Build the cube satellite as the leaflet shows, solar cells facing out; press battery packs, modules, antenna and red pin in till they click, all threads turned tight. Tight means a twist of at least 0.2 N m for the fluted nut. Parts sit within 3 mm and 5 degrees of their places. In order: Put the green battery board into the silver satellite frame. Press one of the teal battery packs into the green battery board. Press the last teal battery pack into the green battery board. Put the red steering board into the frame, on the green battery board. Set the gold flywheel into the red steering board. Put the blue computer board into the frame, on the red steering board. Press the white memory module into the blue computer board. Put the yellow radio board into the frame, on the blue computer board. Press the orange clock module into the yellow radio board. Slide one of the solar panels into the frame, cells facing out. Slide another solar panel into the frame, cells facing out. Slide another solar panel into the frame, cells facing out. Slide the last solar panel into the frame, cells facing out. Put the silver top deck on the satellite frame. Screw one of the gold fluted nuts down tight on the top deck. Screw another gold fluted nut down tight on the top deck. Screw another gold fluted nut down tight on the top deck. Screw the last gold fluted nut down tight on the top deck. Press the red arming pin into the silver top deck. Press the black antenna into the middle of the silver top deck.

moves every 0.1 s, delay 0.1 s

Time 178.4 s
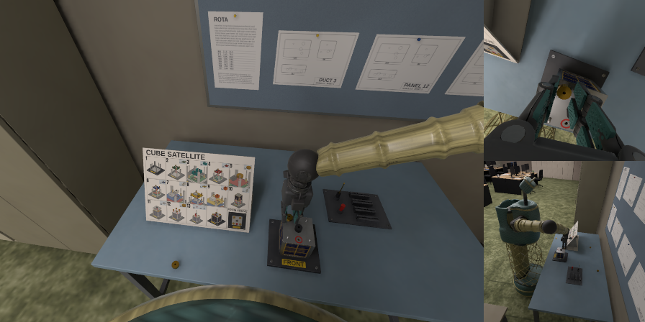C543 R543653345500600500600500501026e638534307

R500500500500449500500
R500500500500449500500
R500500500500448500500
R500500500500450500500e504507499
R499500500500449500500
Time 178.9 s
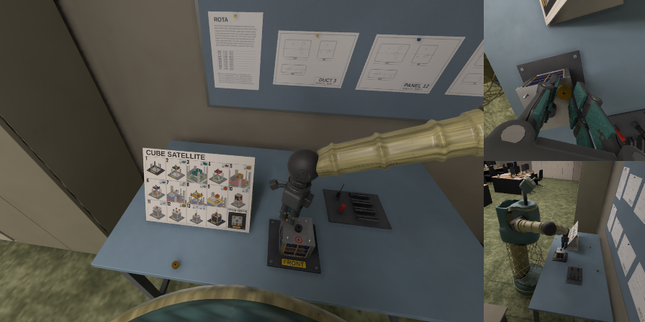C543 R542653345500600500554500584026e640536307

R500500500500448500500
R500499500500450500500
R499499500500450500500e504506499
R500500500500449500500
R500501500500449500500
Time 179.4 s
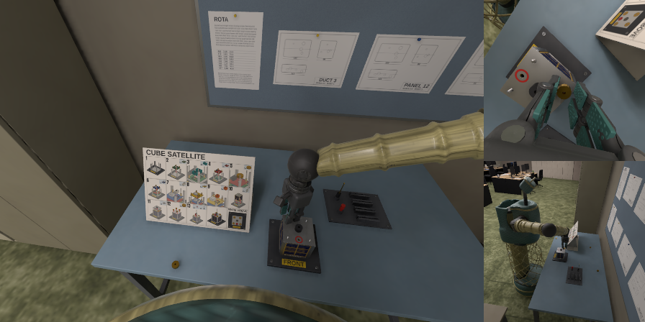C543 R543653345500600500461500592026e641539307

R499500500500449500500
R499500500500449500500
R500500500500449500500e503506500
R500501500500450500500
R500502500500450500500
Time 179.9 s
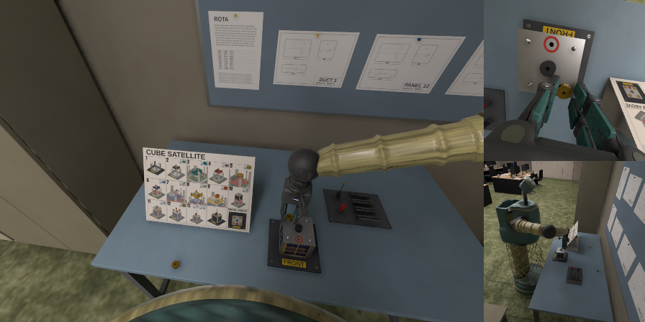C543 R543653345500600500404500527026e643542307

R499504500500457500500
R499504500500469500485
R500502500500495500500e501504500
R500501500500521500500e501502500
R500500500500539500500
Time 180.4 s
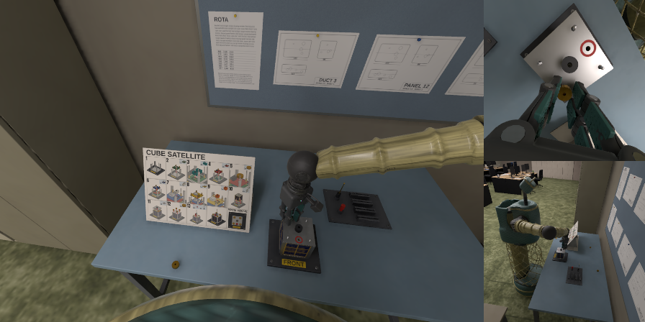C543 R543655345500600499409500459020e643544307

R499500500500548500500
R499500500500551500491e499498500
R499500500500550500500
R499500500500551500500
R499500500500551500500e499499500
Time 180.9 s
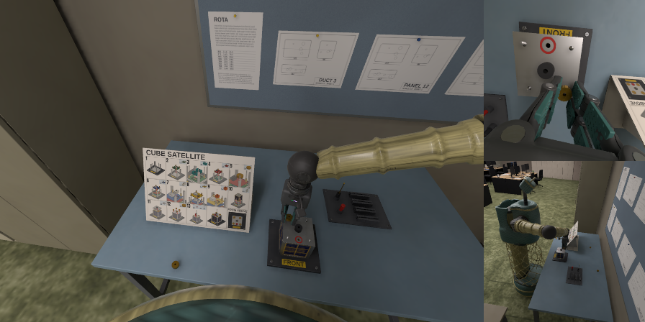C543 R542655345500600500410500543019e642542307

R499500500500551500500
R499500500500551500500
R499500500500551500500
R499500500500551500500e498500501
R499500500500551500500
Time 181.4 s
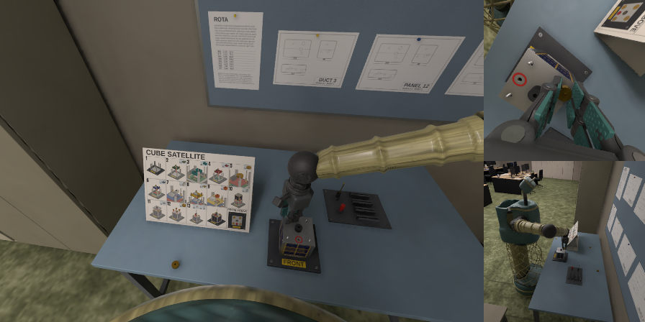C543 R542655345500600500476500597019e641540307

R499500500500550500500
R499500500500550500500
R499500500500551500500
R499500500500552500500e499498500
R499500500500551500500
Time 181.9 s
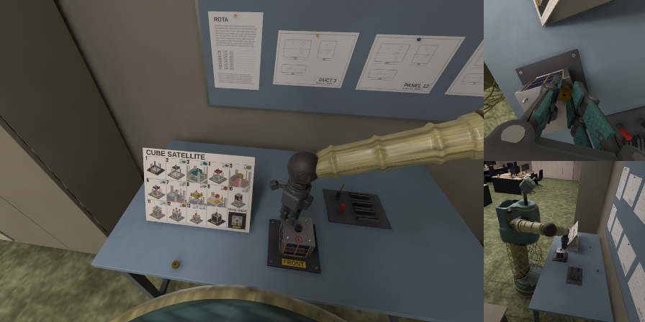C543 R543655345500600500574500567019e640538308

R499500500500551500500
R499500500500551500500
R499500500500550500500e499497500
R499500500500550500500
R499500500500550500500
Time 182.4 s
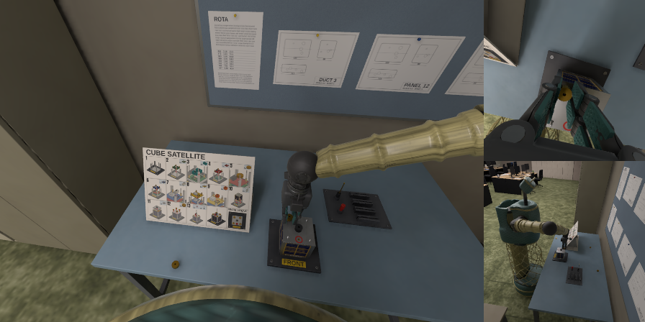C543 R543655345500600500597500476019e639536308

R499500500500544500500
R499500500500534500500
R500500500500519500500e501500500
hold
hold
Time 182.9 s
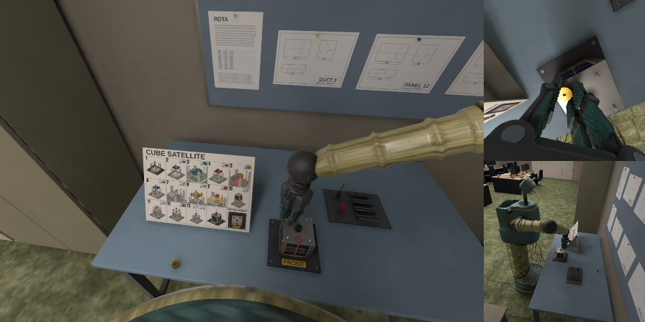C543 R543655345500600500558500419019e637534308

R499500500500500500500
hold
R500499500500498500510
R500497500500486500507
R499495500500472500500
R499496500500461500500
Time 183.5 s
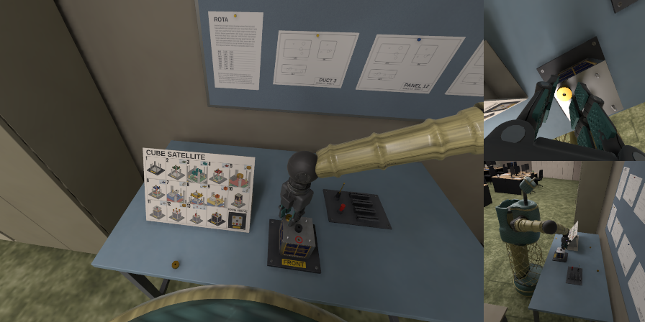C543 R543654345500600500565500424029e638534308

R500497500500455500500e505505498
R500498500500452500500
R500500500500449500500
R500500500500449500500
R499500500500449500500e504507499
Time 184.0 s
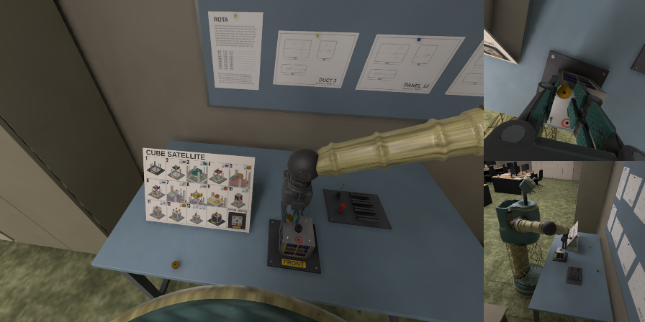C543 R542653345500600500600500500026e639536307

R499500500500449500500
R500500500500450500500
R500500500500449500500
R500500500500449500500e504506499
R500500500500449500500
